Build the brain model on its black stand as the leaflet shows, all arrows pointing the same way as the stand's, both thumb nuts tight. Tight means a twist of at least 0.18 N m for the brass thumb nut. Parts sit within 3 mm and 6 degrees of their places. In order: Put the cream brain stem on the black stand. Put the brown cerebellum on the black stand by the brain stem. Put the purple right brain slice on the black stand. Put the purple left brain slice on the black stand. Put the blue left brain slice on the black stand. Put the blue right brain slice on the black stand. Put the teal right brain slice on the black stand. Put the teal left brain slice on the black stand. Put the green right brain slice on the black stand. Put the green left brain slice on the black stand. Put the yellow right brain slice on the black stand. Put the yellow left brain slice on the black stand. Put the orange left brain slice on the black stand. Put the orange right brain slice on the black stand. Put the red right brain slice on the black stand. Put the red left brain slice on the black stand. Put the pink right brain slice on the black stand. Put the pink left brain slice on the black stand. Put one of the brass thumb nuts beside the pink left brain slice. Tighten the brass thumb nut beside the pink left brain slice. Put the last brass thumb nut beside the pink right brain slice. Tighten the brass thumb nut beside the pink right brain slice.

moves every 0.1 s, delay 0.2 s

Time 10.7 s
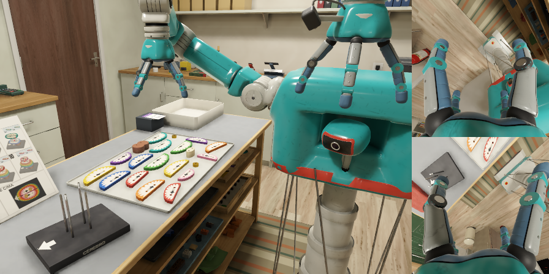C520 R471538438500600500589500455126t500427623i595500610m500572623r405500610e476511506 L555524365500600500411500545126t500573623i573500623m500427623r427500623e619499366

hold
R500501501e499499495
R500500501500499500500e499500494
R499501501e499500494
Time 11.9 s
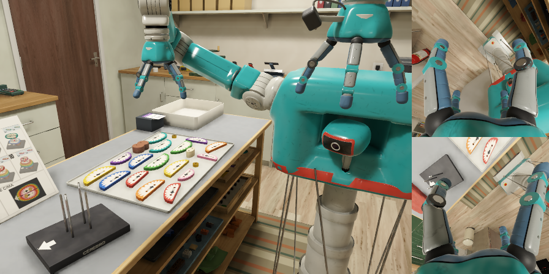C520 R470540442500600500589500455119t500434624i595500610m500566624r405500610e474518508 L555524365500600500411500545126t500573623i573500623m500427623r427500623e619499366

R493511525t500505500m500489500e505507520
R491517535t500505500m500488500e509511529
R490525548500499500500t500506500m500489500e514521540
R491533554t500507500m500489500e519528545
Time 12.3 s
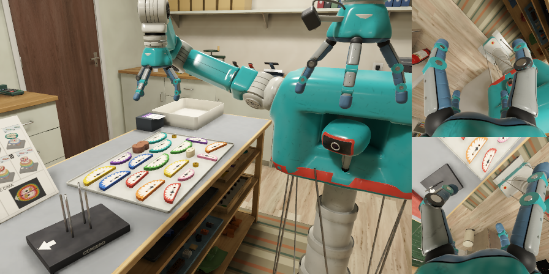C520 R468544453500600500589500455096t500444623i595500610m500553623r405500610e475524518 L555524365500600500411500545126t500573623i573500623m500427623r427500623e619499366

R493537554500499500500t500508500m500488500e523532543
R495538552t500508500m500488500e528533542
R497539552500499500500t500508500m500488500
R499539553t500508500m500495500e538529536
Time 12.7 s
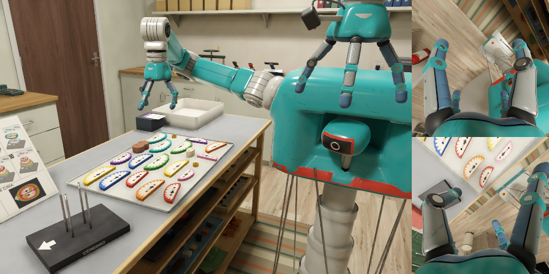C520 R466557475500600500590500456076t500452623i595500610m500541623r405500610e485536537 L555524365500600500411500545126t500573623i573500623m500427623r427500623e619499366

R500539553501499499500t500512500m500494500e543524535
R502538553t500512500
R504537554500499500500t500505499i501500499m500491498r499500499
R505537554t500501500m500498500
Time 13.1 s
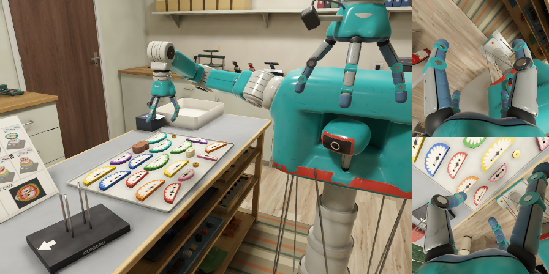C520 R467574497501600500590500457056t500462623i595500610m500531623r405500610e502550552 L555524365500600500411500545126t500573623i573500623m500427623r427500623e619499366

R507537554500499500500t500506499m500492498
R510536554501499500500t500518494i499500501m500479491r501500501
R513535553t500503500i502500498m500502500r498500498e552520507
R516534553500499500500e551518503
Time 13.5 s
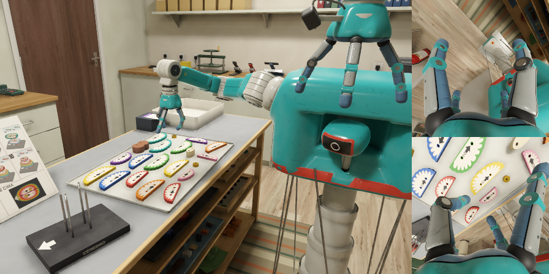C520 R470590520501600500591499459044t500469623i595500610m500526623r405500610e523562560 L555524365500600500411500545126t500573623i573500623m500427623r427500623e619500366

R518534552500499500500e549515500
R519532549
R518529545m500503501
R515523535i503500497r497500497e530508495
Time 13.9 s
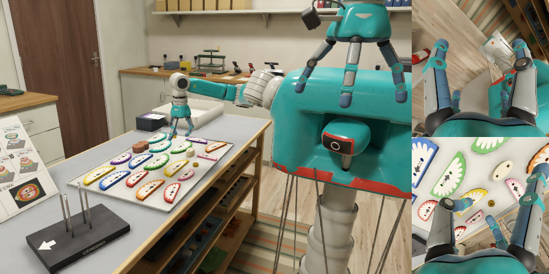C520 R478605542501600500591499460039t500473623i594500610m500525622r406500610e544570561 L555524365500600500411500545126t500573623i573500623m500427623r427500623e619499366

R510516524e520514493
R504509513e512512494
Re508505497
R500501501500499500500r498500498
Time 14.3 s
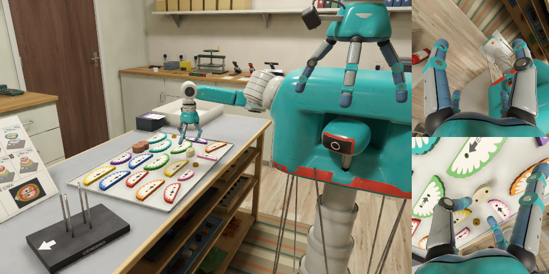C520 R486615556500600500592500460043t500472623i594500610m500528623r406500610e555574558 L555524365500600500411500545126t500573623i573500623m500427623r427500623e619499366

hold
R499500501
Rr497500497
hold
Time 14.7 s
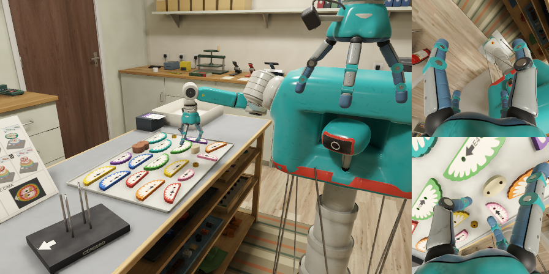C520 R486616558500600500592500461043t500472623i595500610m500528623r406500610e555576557 L555524365500600500411500545126t500573623i573500623m500427623r427500623e619499366

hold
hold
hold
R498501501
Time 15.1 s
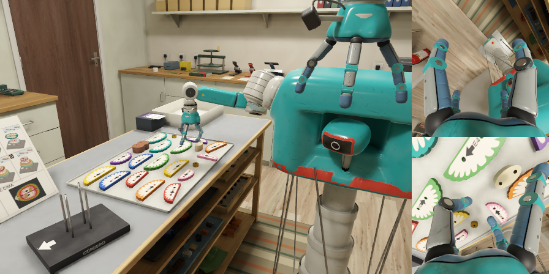C520 R486616558500600500592500461043t500472623i595500610m500528623r406500610e555576558 L555524365500600500411500545126t500573623i573500623m500427623r427500623e619499366

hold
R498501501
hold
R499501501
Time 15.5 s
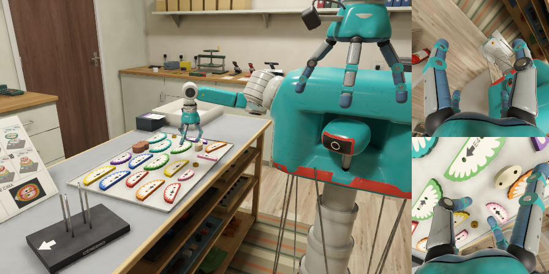C520 R486616558500600500592500461043t500472623i595500610m500528623r406500610e555576558 L555524365500600500411500545126t500573623i573500623m500427623r427500623e619499366

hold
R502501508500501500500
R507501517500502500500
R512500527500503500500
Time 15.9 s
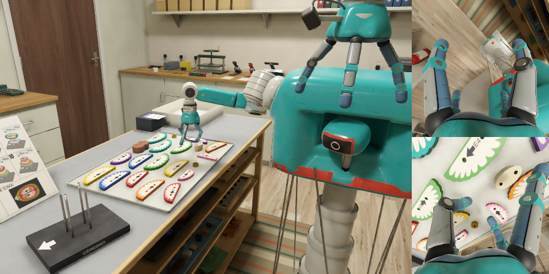C520 R486616558500600500592500461043t500472623i595500610m500528623r406500610e555576558 L555524365500600500411500545126t500573623i573500623m500427623r427500623e619499366

R515500533500503500500
R514500531500503500500e518500497
R510500523e512508495
R505501513500501500500e508508495
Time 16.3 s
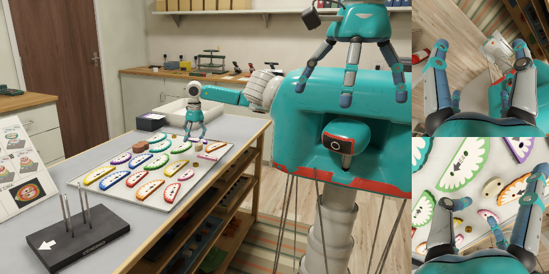C520 R491616568500600500590500457043t500472623i595500610m500528623r406500610e560573558 L555524365500600500411500545126t500573623i573500623m500427623r427500623e619499366

L498499500
hold
R499501501
hold
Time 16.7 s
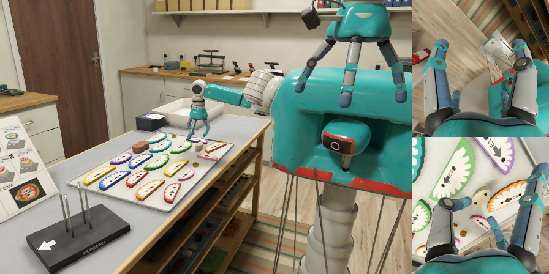C520 R495616574500600500590500455043t500472623i595500610m500528623r406500610e561576556 L555524365500600500411500545126t500573623i573500623m500427623r427500623e619499366

hold
R499510501
R499520501
R499526500
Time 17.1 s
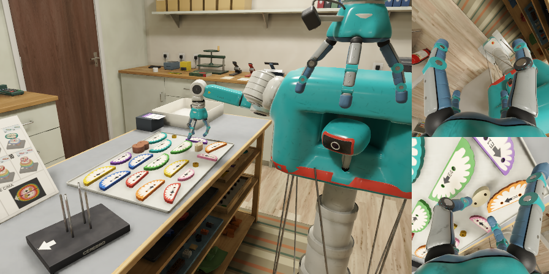C520 R495616574500600500590500455043t500472623i595500610m500528623r406500610e561576556 L555524365500600500411500545126t500573623i573500623m500427623r427500623e619499366

R499525501500499500500
R500522501
R499518501
R499510501
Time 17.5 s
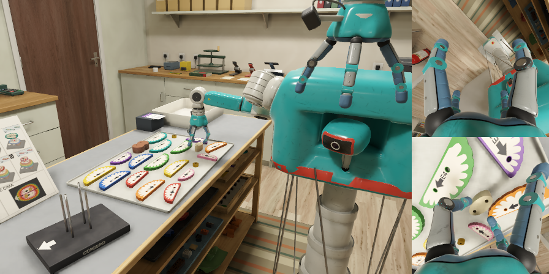C520 R495626574500600500590500456043t500472623i595500610m500528623r406500610e561580554 L555524365500600500411500545126t500573623i573500623m500427623r427500623e619499366

hold
hold
R499501501t500508500i502500498m500495500r498500498
Rt500510500
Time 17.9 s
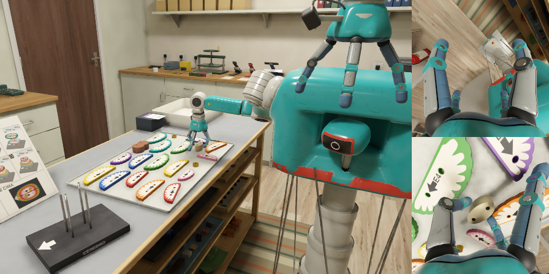C520 R495630574500600500590500456043t500472623i595500610m500528623r406500610e561582553 L555524365500600500411500545126t500573623i573500623m500427623r427500623e619499366

Rt500505500m500495500
Rt500505500m500495500
Rm500495500
Rt500501499m500498499
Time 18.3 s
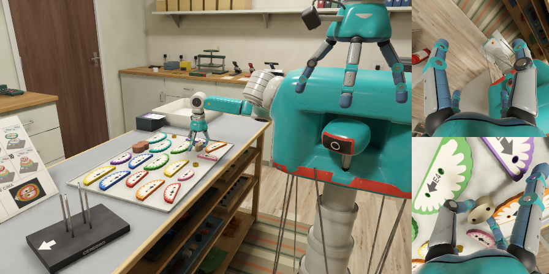C520 R495630574500600500590500456031t500479623i594500610m500524623r406500611e561582553 L555524365500600500411500545126t500573623i573500623m500427623r427500623e619499366

Rt500513493i501500499m500480490r499500499
Rt500524485i498500502m500466477r501500501
Rt500528481i495500504m500461470r504500503
Rt500530478i494500504m500460466r505500504
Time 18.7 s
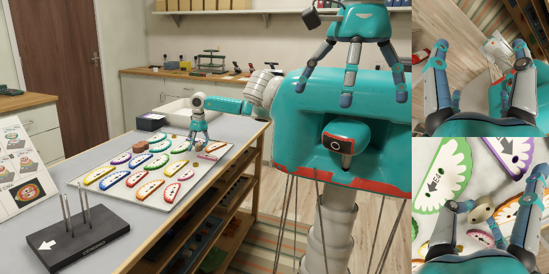C520 R495630574500600500590500456028t500480623i594500611m500522623r407500611e561582553 L555524365500600500411500545126t500573623i573500623m500427623r427500623e619499366

Ri494500504m500459465r506500504
Rt500530477i494500504m500458464r506500504
Rt500530478i494500504
R499494500i494500503r505500503
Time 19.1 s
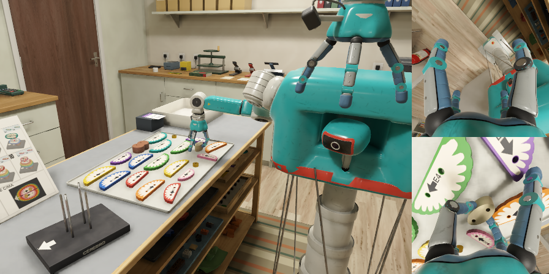C520 R495630574500600500590500456025t500482621i588500615m500521622r411500615e561582553 L555524365500600500411500545126t500573623i573500623m500427623r427500623e619499366

R499483500i495500503r505500503e506494502
R492473495i496500502r505500503e501492504
R480468485500498500500i495500502r504500502
R467471474500494500500
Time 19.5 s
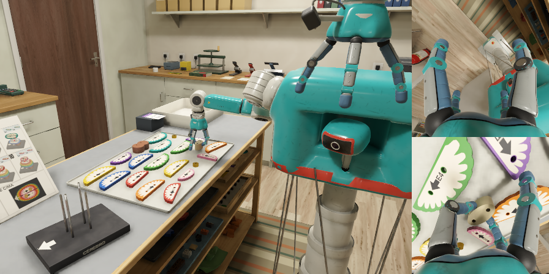C520 R495627574500600500590500456025t500483621i581500619m500521622r417500619e561581554 L555524365500600500411500545126t500573623i573500623m500427623r427500623e619499366

R457480465499492500500
R451488460499490500500i498500501r502500501e457499502
R451490458500489499500e454500499
R452490457500488500500e453497496
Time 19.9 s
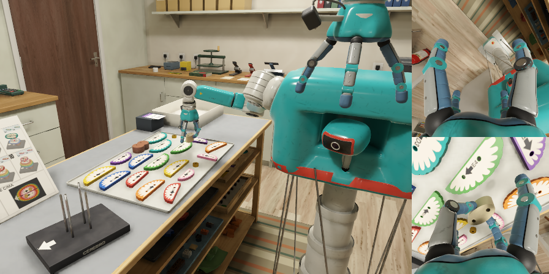C520 R482615564500600500593500463025t500483621i576500621m500521622r421500621e550577558 L555524365500600500411500545126t500573623i573500623m500427623r427500623e619499366

R453490456500487500500e453495493
R454489456500486500500e453490491
R456489454499485500500e455480492
R458489452499485500500
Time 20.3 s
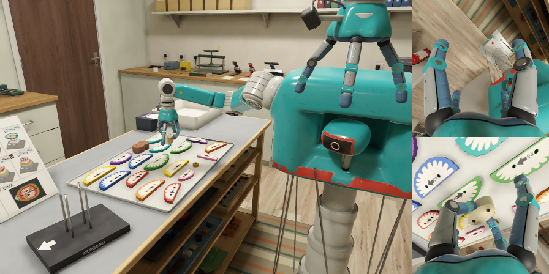C520 R460610546500600500598500480025t500483621i575500622m500521622r423500621e527576557 L555524365500600500411500545126t500573623i573500623m500427623r427500623e619499366

R461489450500484500500
R463488448500484501500e458476481
R466488447499484501500e460475478
R471487445499483500500e462476474
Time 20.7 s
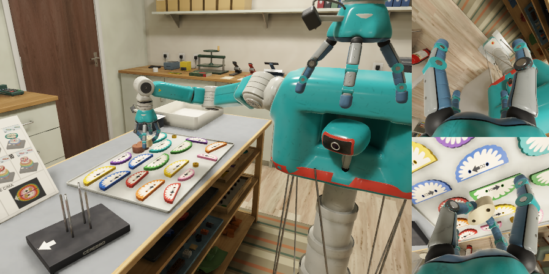C520 R442605526501600500600499503025t500483621i575500622m500521622r423500621e505569551 L555524365500600500411500545126t500573623i573500623m500427623r427500623e619499366

R474487443500483500500e464471471
R477488441500484500500e467471468
R481487440499484500500
R485487440499485500500e473482463
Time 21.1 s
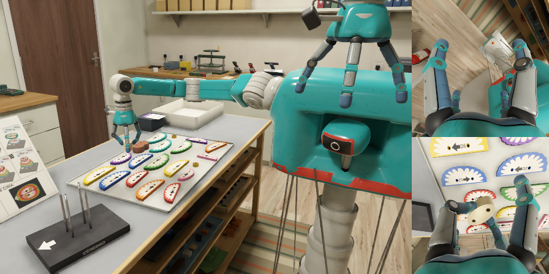C520 R428599502500600501596499528025t500483621i575500622m500521622r423500621e487557540 L555524365500600500411500545126t500573623i573500623m500427623r427500623e619499366

R489488440499486501500e476481461
R493490445499487501500e482477465
R496492456500490500500e487480470
R498494463499492500500
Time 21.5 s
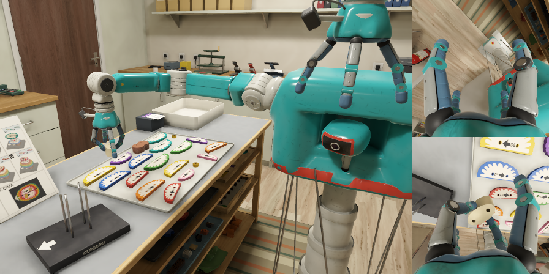C520 R421594476500600500587500549025t500483621i575500622m500521622r423500621e474547523 L555524365500600500411500545126t500573623i573500623m500427623r427500623e619500366

R498496465499493500500
R499496464499493500500
R501497462499493500500
R502498460499493500500
